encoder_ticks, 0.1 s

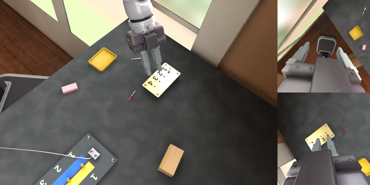R joints -15 67 24 35 -41 48 107, 656 -140 867, 32 -42 -85, -89 -45 -11, 24. L joints -9 26 17 98 0 39 9, 456 129 991, 0 0 -100, 0 -100 0, 94. Torso joints 745. Camera 588 -531 1405, 5 49 -87, 100 4 8
1874,2808,2326,2452,1579,2597,3268,24,1948,2340,2242,3167,2048,2491,2148,94,745

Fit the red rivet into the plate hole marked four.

1934,2795,2309,2470,1747,2626,3280,35,1948,2339,2242,3168,2047,2490,2149,94,744
